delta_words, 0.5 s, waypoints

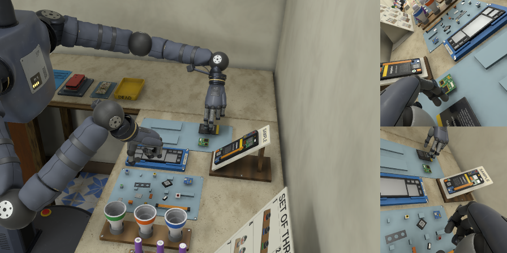R -104 700 881, 0 100 0, 79 0 61, 16, tips 17 25 106, 17 69 107, 6 44 74, -10 40 66, -21 39 59. L 97 796 1249, 0 100 0, 12 0 99, 55, tips 15 -11 124, 24 -81 125, 6 -82 125, -10 -40 67, -21 -39 60. Base. Camera 1644, 2 55 84, 100 -3 0

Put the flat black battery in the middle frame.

R right 0 open 1t500500500i500500500m500500500r500500500l500500500 L right 1 down 22 near 1 tipaway 0 open 1t500500500i500499500m500500500r500500500l500500500 B500500500
